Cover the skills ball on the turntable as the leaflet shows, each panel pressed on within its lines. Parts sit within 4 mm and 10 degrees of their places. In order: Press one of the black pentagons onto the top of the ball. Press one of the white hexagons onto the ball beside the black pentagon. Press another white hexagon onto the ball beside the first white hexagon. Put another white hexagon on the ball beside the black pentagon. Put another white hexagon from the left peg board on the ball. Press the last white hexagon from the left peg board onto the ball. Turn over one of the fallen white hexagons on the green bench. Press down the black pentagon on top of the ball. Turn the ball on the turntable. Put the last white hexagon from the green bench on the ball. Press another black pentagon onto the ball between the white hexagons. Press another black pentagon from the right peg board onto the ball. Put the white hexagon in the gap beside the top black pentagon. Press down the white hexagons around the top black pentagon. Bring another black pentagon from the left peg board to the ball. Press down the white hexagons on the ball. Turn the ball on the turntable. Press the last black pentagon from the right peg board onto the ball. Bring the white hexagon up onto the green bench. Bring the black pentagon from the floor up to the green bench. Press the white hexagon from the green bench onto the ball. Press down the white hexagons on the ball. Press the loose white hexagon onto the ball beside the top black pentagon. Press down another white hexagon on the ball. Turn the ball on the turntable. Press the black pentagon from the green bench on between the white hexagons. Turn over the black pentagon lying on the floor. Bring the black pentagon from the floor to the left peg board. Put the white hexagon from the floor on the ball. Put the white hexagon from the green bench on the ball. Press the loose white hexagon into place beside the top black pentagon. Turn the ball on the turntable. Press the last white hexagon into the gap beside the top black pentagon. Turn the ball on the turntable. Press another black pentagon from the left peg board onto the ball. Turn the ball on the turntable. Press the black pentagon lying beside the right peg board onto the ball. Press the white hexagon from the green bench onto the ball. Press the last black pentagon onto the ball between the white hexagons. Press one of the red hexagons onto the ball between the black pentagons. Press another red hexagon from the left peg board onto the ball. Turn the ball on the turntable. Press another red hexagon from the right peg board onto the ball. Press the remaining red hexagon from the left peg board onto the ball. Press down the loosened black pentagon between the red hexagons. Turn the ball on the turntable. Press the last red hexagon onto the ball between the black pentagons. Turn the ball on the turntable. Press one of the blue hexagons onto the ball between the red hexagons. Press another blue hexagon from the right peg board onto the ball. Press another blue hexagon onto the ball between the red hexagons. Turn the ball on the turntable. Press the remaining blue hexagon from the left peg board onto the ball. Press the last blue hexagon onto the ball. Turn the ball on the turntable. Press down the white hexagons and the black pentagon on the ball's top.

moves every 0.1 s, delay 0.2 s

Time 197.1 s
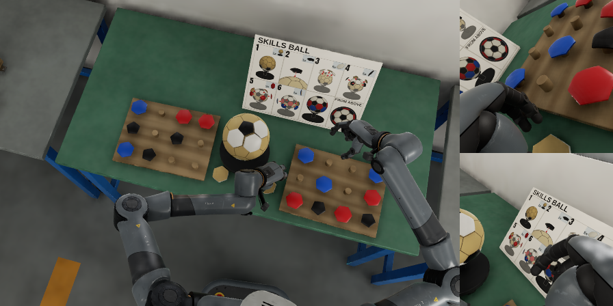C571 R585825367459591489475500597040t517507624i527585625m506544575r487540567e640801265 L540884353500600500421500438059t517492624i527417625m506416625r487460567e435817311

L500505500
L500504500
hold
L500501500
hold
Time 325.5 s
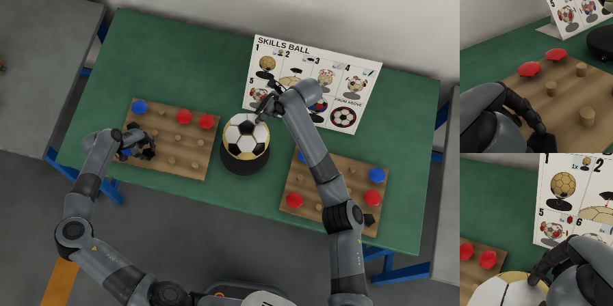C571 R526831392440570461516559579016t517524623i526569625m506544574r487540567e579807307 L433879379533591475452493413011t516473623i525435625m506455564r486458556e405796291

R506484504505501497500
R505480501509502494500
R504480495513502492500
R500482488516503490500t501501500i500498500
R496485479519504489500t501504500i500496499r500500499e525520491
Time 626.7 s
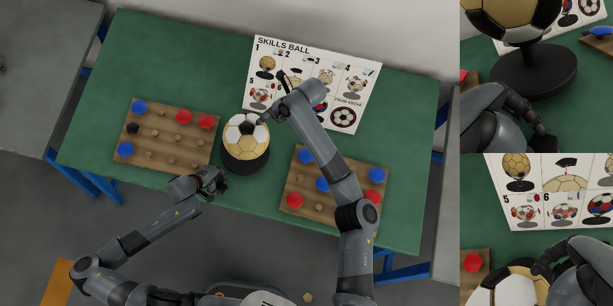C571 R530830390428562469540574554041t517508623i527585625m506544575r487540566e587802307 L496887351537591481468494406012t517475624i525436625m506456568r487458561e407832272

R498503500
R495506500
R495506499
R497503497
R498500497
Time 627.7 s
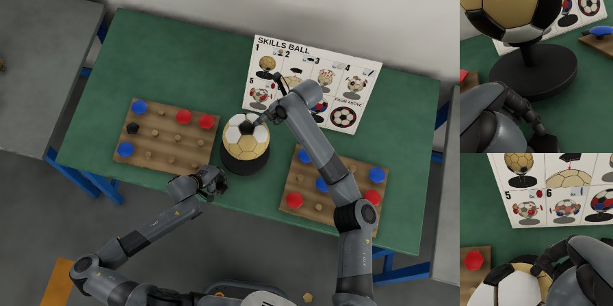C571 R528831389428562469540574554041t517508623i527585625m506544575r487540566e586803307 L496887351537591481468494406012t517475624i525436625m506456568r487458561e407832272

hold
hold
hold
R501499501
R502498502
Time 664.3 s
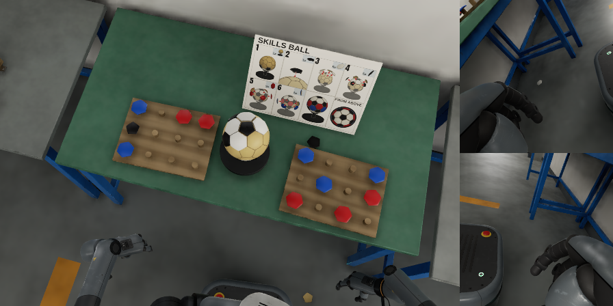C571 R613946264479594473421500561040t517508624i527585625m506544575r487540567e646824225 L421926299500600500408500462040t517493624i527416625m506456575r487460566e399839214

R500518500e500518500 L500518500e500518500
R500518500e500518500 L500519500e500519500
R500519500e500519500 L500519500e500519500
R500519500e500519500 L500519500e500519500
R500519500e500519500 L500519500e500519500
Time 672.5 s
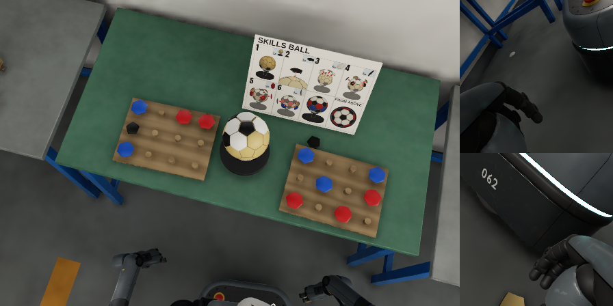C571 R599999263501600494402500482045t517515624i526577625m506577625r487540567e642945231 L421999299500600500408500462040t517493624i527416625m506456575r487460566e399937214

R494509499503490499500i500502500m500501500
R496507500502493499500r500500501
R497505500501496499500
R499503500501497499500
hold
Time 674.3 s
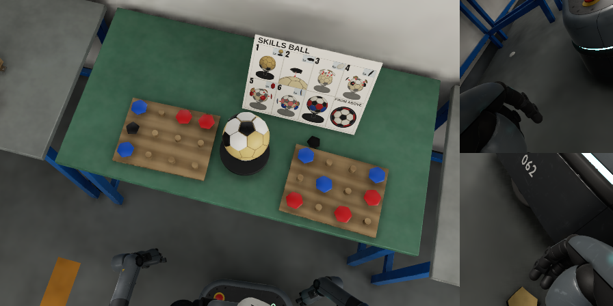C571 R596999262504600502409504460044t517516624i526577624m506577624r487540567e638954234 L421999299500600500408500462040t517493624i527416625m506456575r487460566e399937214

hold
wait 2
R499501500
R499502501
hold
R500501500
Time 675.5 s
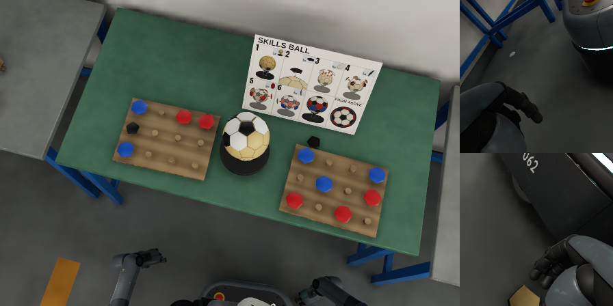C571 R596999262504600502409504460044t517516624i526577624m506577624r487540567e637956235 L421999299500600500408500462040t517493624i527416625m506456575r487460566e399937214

hold
R500502500
R500502500
R499502500
hold
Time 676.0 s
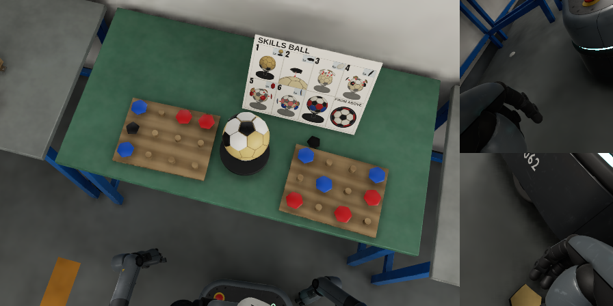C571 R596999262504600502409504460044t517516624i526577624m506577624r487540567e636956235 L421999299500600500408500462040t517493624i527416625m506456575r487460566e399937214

R500502500
hold
R500502500
R499502500
R499502500
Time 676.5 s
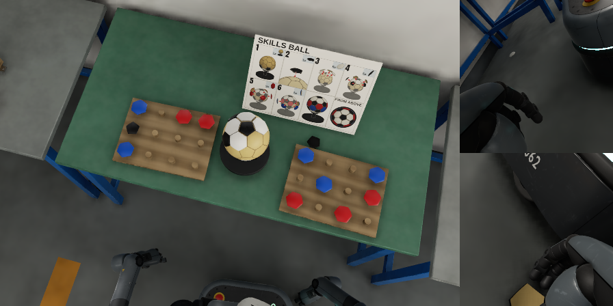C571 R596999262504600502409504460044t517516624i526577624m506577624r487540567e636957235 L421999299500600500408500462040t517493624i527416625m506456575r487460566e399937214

R500500500
hold
hold
hold
hold
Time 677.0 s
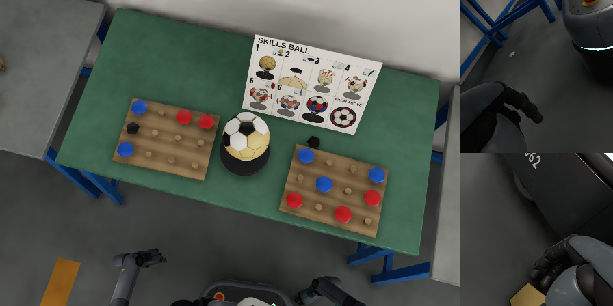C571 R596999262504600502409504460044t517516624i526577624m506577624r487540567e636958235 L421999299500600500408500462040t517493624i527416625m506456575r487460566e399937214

hold
R500500501499500502500
R501501501498500504500i500500501
hold
hold
Ri500500499
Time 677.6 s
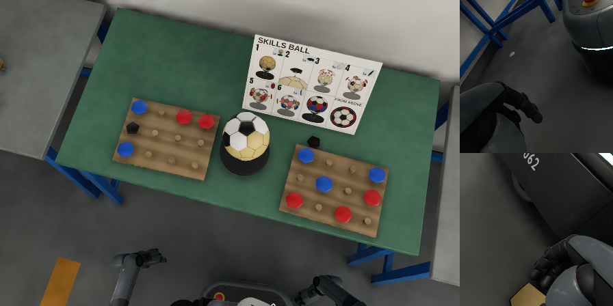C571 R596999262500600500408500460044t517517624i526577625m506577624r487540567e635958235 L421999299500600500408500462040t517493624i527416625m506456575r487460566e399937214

hold
Rt500503500i500497499m500498500
R501500500t500504500m500499500
R502500501t500508499i500496500m500497499r500500497
R502500501t501510499i500495500m500496499
R502500501t500506499i500497500m500498500r500500497
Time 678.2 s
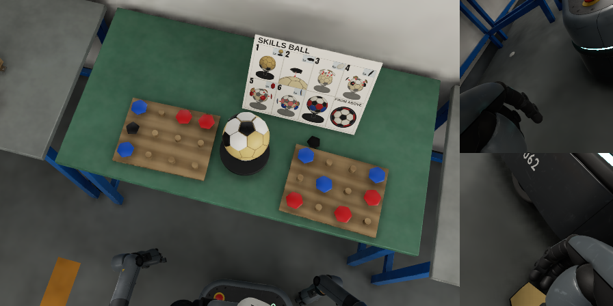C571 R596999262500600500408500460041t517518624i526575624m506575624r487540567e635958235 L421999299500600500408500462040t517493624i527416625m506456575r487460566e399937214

R503500501t501508499i500495500m500496500r500500497
R503500501t500506499i500496500m500495500r500500497
R503500501t500506499i500496499r500500497
R503499501t500505499i500496499m500496499r500500497
R502498501t500504499i500496499m500496499
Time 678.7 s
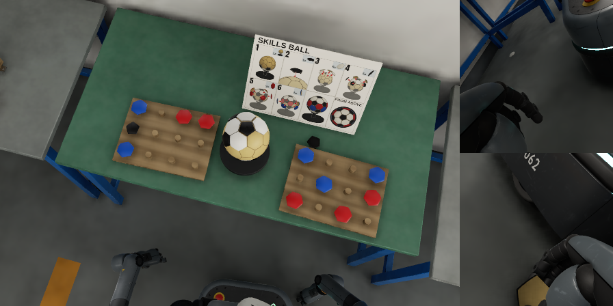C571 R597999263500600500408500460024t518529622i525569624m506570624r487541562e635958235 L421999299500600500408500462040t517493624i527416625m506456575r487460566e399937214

R502498501i500497500r500501497
R503498501t499494502i500502501m500501501r500500508
R502498501t499497503i500500502m500498502
Rt500499502i500499501
Ri500496501m500496501r500500502
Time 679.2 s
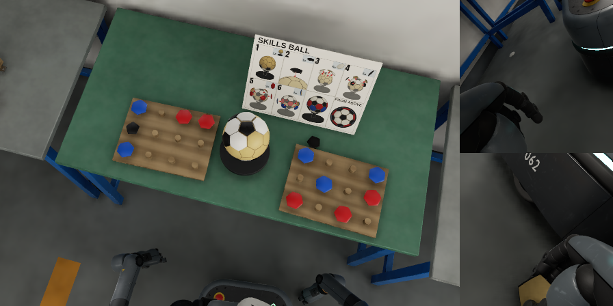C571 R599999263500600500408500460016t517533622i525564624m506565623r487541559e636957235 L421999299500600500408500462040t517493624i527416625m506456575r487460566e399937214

Rt500503499i500498499m500499499
Rt500501500i500498500m500498500
hold
R501500500
R502499500i500499500
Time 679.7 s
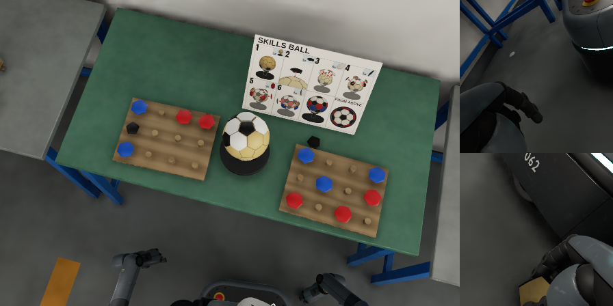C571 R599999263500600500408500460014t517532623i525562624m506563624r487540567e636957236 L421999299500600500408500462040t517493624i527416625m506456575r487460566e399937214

R503498501t500505499i500497499m500497499r500500499
Rt500504500i500495500m500496500r500500501
R502499501t500504500m500495500r500500501
Rt500502500i500499500m500499500r500500499
Rt500500501i500498500m500499500r500500499
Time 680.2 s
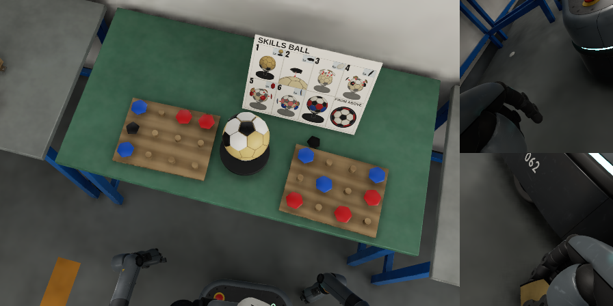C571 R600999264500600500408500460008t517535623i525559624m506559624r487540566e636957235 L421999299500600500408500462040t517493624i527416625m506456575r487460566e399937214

Rt500504500i499495500m500495500
Rt500505500m500495500r500500501
Rt500503500i500495500m500494500
Rt501505498i500498499m500499499
Rt501509497i500497498m500498498r500500498
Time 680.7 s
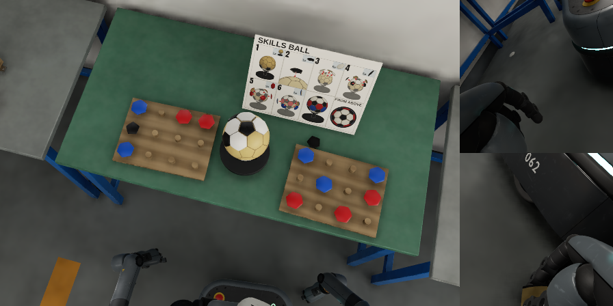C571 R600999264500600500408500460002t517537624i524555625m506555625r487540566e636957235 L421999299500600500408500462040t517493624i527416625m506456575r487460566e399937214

Rt502513495i500496497m500497497r500500497
hold
Rt501511496i500494498m500496498r500500497
Rt501510497r500500497
hold
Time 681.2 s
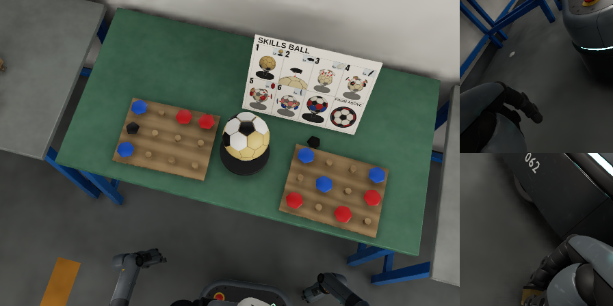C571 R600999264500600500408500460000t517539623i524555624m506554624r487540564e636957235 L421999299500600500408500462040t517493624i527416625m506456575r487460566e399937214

Rr500500497
hold
hold
R502494502500501501500r500501497
R503488503500502501500
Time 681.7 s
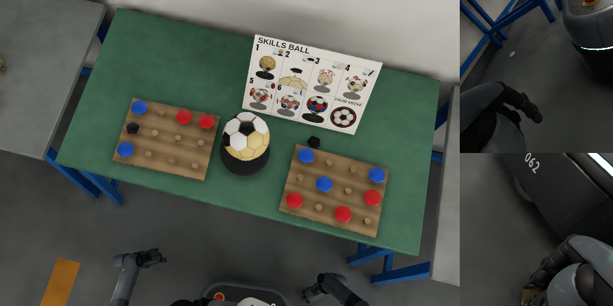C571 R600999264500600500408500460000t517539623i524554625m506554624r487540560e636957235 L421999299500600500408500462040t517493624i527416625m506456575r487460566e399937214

R504483505500503502500
R504480508500504502500
R505479513500504502500r500501499
R506481518500504503500
R506483527500505503500
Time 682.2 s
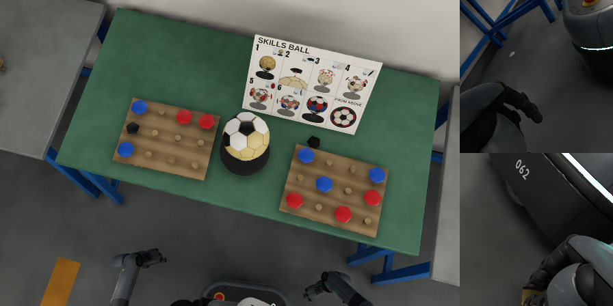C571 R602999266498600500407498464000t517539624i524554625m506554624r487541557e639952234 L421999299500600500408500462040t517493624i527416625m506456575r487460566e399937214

R505485533500506503500
R502488540500506503500
R500492546500507504500e494509521
R495494548500507504500
R491494549500507504500
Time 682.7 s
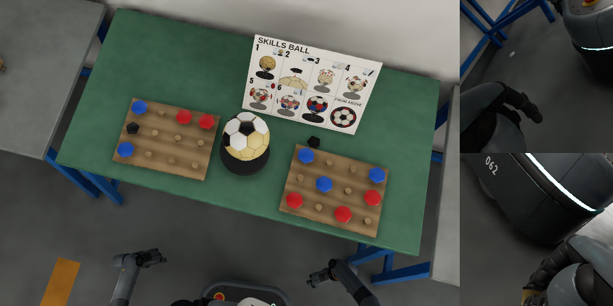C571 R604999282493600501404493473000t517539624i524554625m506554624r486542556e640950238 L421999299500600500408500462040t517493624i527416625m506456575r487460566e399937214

R484493547500508504500
R477492544500508503500
R470491539500508503500
R464490535500508504500e490506518
R459489531501508504500e491504516
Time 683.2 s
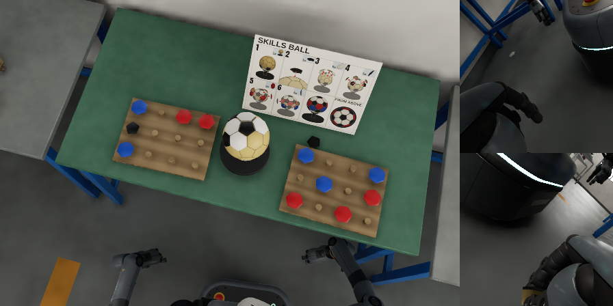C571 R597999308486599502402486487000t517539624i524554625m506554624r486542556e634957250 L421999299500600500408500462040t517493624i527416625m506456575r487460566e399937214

R454489527501508504500e491505512
R451489522500508504500e491506510
R450490520500508504500e490507510
R450491518501508504500e490507510
R450492515501508504500e489507510
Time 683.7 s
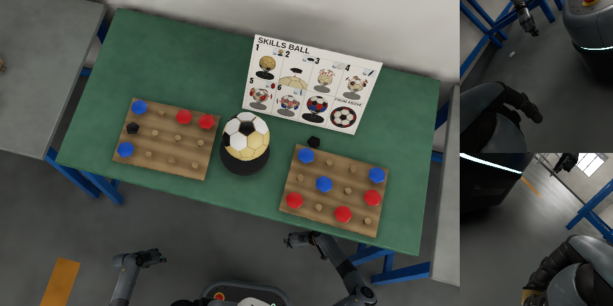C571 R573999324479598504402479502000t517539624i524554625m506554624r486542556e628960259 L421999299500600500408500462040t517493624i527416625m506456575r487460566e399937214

R452492513500508504500e488507510
R454494511500508504500e487507510
R456496511501507504500e486507511
R458497510501507504500e485507511
R461498508500507503500
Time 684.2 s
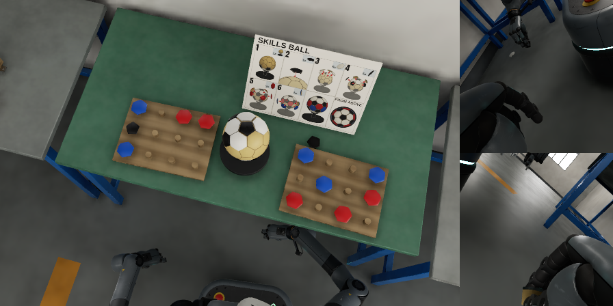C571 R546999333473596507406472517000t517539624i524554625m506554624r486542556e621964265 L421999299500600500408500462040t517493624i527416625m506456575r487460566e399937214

R464498508500506503500
R467498506501505503500
R470498506501505503500
R474499505501505502500e488501510
R478499504500504502500e490500511
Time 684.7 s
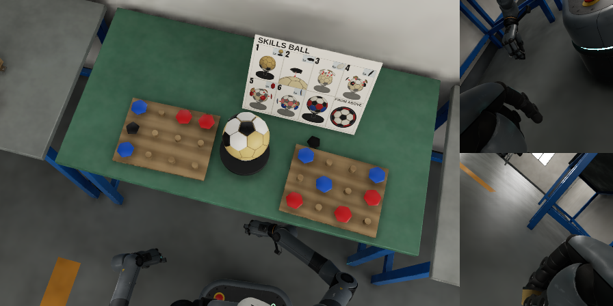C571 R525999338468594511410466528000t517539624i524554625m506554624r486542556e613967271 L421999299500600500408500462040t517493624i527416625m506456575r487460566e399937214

R482499503500503502500
R486500503
R492500502501501500500
hold
Rt500511496m500497499r500501500
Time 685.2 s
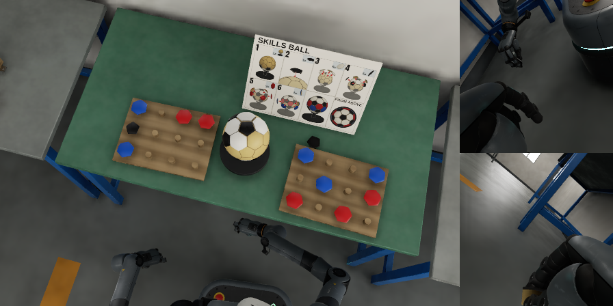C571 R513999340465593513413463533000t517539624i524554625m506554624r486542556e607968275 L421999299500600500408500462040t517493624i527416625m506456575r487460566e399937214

hold
hold
R500504500e500504500 L500504500e500504500
R500512500e500512500 L500512500e500512500
R500520500e499519500 L500520500e500519500
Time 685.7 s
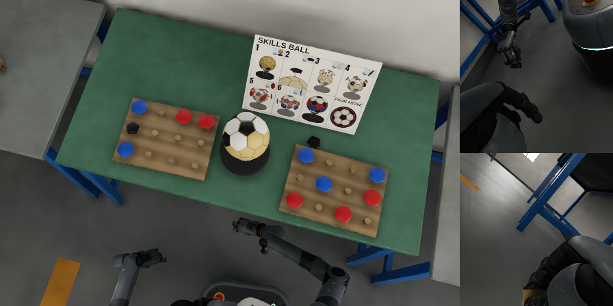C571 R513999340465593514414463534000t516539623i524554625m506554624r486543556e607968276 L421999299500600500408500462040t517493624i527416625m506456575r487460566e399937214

R500525500e497523499 L500525500e500523501
R500525500e497523498 L500525500e500523501
R500522500e499521499 L500522500e500521500
R500519500e500520500 L500519500e500520500
R500519500e501519500 L500518500e500519500
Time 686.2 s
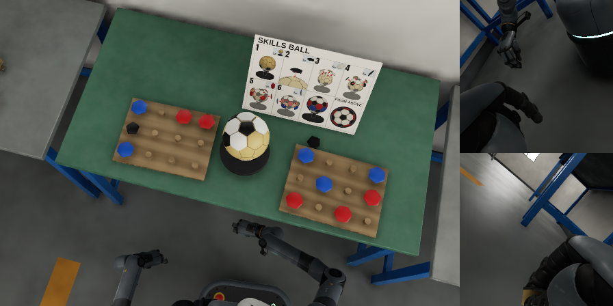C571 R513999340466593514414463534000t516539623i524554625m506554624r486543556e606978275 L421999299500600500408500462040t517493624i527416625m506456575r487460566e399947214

R501516500t502510497i499493498e502518501 L500516500e500518499
R500510500e504512502 L500510500e500513498
R500503500
hold
hold
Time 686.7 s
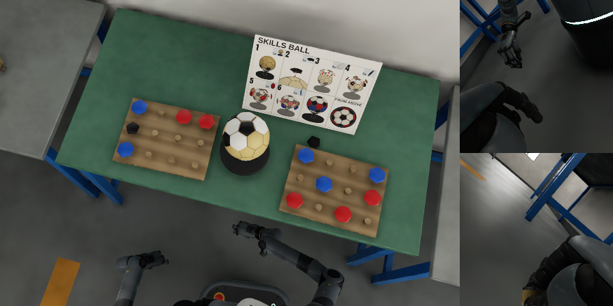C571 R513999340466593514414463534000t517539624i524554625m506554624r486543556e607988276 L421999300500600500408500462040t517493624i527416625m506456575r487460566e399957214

hold
hold
R500507500499500501500
R500513500
R500515500
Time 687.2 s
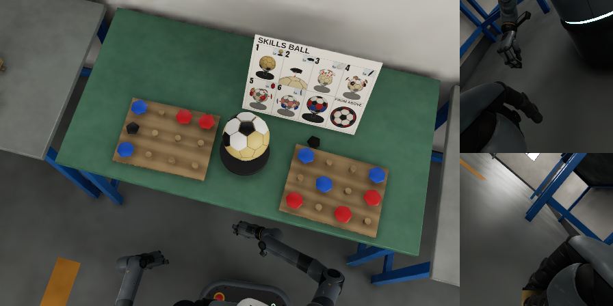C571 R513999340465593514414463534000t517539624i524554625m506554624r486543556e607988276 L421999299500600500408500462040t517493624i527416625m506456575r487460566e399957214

R500513500
R500510500
R500507500
R499503500500501500500
hold
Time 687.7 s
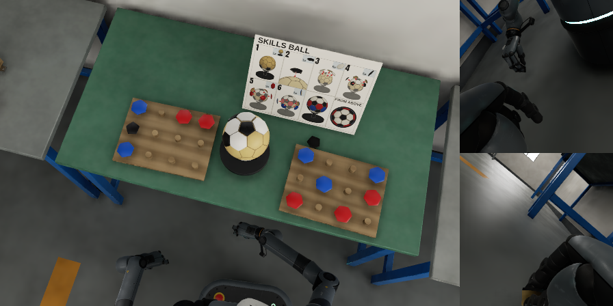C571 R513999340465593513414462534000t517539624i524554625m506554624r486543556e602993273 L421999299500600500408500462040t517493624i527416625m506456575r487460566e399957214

hold
hold
R500501500
R500502500
R500502500
R501502500
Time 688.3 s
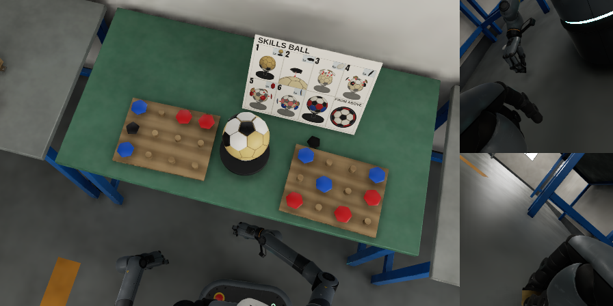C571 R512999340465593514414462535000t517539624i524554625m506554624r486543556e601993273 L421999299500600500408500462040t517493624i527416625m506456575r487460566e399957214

R500502500
R500503500
R500503500
R500502500
R500502500
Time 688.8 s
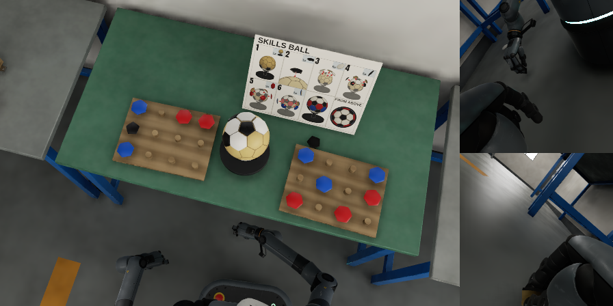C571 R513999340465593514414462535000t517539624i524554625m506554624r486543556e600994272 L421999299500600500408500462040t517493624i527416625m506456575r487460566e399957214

R500502500
R499502500
R499502500
R500502500
R501502500
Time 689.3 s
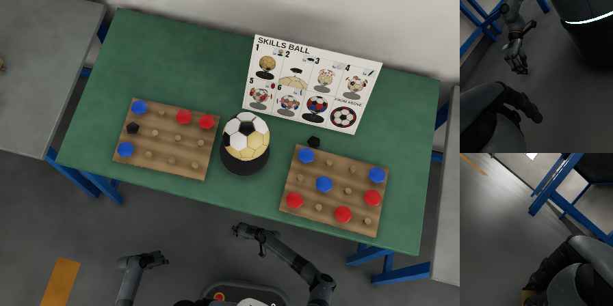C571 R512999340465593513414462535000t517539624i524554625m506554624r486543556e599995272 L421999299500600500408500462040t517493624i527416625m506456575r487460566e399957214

R500502500
R500503500
hold
R500500500
hold
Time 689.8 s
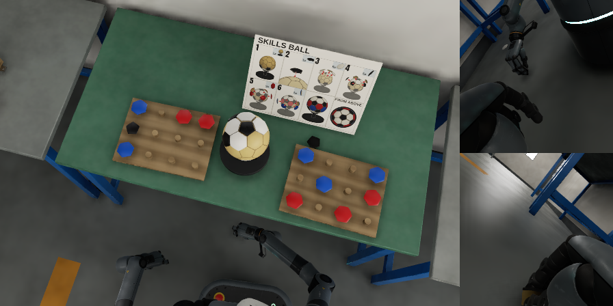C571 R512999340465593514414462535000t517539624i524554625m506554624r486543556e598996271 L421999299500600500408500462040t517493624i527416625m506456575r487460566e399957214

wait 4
Rm500498499
Rt501505499i500497499m500499500
R500499500t500499500i500501500m500501500
R501498499
R502499499t500501500m500500499
R503499499t500500499m500501500
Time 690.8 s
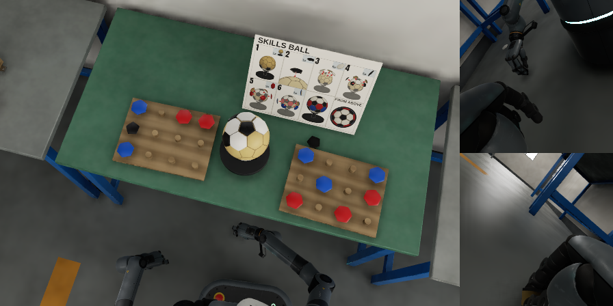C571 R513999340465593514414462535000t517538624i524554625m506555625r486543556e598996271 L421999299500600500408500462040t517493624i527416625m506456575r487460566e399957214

R503499499
R503500499t500494499i501509500m500506500r500499502
R502500499t500496500i501505500m500503500r500498504
R502499499t500492500i501508499m500507500r500498506
R502499499t500497500i500502499m500503500r500498506
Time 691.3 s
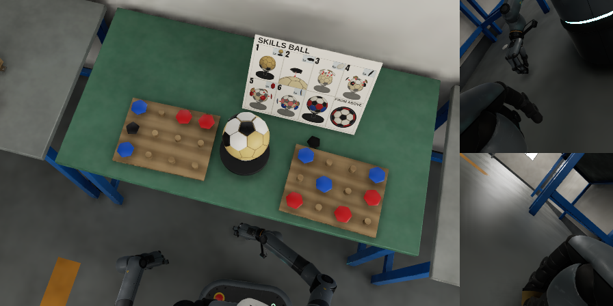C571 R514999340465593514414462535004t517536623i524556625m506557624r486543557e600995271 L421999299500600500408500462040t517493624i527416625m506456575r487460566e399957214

R503500499t500493500i501507500m500508500r500499505
R503500499t500498500i500503500m500504500r500500504
R502499499t500493500i501507500m500508500
R502499499t500497500i500502500m500503500
R503499499t500492500i501507500m500507500r500500501
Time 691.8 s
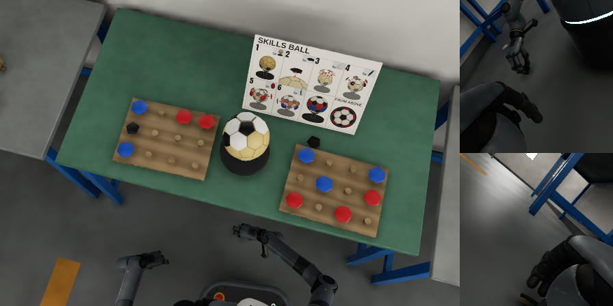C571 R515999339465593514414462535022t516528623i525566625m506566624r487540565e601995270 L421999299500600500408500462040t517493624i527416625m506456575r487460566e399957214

R503499499t500497500i500502500m500502500
R502498500t500493500i501507500m500507500
R502498499t500497500i500502500m500502500
R503499499t500492500i501507500m500507500
R503499499t500497500i500502500m500502500
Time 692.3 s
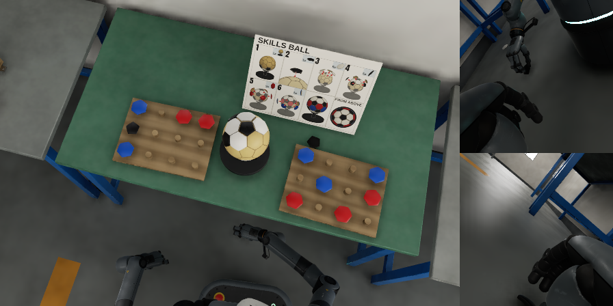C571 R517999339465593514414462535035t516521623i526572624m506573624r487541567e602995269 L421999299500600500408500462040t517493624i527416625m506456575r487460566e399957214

R502499499t500493500i501507500m500507500
R503498499t500491500i501509500m500509500
R504494499
R504490499
R502484499
